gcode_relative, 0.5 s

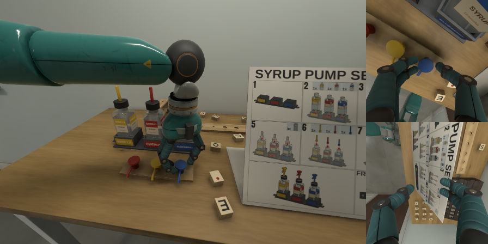R 442 -335 316, 1 1 -100, 100 7 1, 52, tips 0 -35 145, 12 34 147, -12 34 146. L 427 43 39, -2 2 -100, 48 -88 -3, 34, tips 0 26 145, 12 -25 147, -12 -25 146. Base. Head 7 29. Camera 198 11 287, 87 11 -48, 12 -99 0

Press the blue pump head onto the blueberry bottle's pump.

T1 G91 G1 X0.0 Y0.0 Z0.0 A0.0 B0.0 C0.0 S52.6
T2 G91 G1 X0.0 Y0.0 Z0.0 A0.0 B0.0 C0.0 S10.0
T2 M100 (thumb) 0.0 -16.8 -4.7
T2 M100 (index) 0.0 13.4 -2.7
T2 M100 (middle) 0.0 13.0 -2.8
